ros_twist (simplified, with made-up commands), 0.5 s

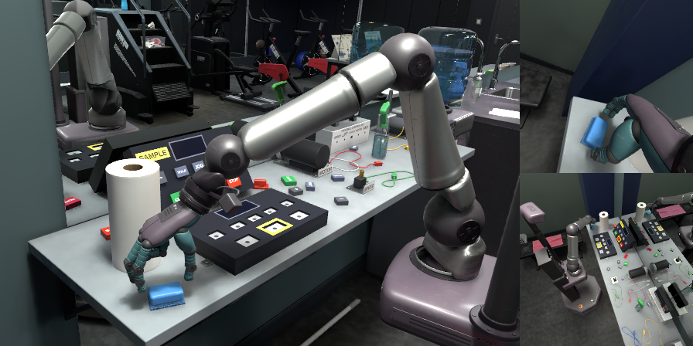R 446 442 47, 0 0 -100, 59 81 0, 66, tips 15 6 125, 24 87 126, 7 86 125, -10 40 65, -21 39 59. Base. Camera -30 942 514, 48 -80 -36, -85 -53 5

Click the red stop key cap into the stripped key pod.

twist: {linear: {x: 0.035, y: -0.035, z: 0.227}, angular: {x: -0.03, y: -0.05, z: 0.10}}
gripper: {position: 0.056}
thumb: {thumb_x: -0.001, thumb_y: 0.007, thumb_z: 0.000}
index: {index_x: 0.000, index_y: -0.006, index_z: 0.000}
middle: {middle_x: 0.000, middle_y: -0.002, middle_z: 0.000}
ring: {ring_x: 0.000, ring_y: 0.000, ring_z: 0.002}
little: {little_x: 0.000, little_y: 0.000, little_z: 0.000}
cmd_vel: {linear: {x: 0.000, y: 0.000}, angular: {z: 0.000}}
